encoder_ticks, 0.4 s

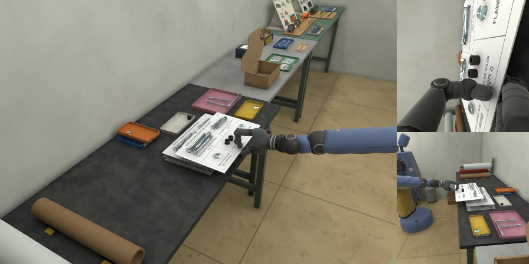R joints 103 75 -116 110 1 -18 -88, 938 -460 112, 95 25 -20, -20 -5 -98, 0, tips 0 32 124, 15 44 179, -15 44 179. Torso joints 459. Base. Camera 233 411 881, 60 -58 -55, -71 -70 -2
3226,2906,730,3295,2063,1838,1051,0,0,32,124,15,44,179,-15,44,179,459,0,0,2048

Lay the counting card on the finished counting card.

3212,2907,734,3267,2084,1859,1045,0,0,34,124,15,31,176,-15,32,176,459,0,0,2048
